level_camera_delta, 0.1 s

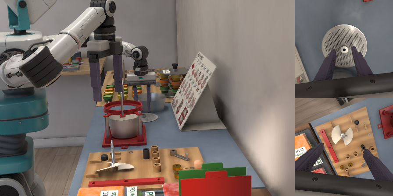R -134 303 1228, 0 100 0, 45 0 89, 110. L -44 528 1799, 1 100 0, -100 1 -2, 42. Base. Camera 571, -1 26 97, 100 4 0

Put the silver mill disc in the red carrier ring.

R500500500 L500504499500500500500 B500500500
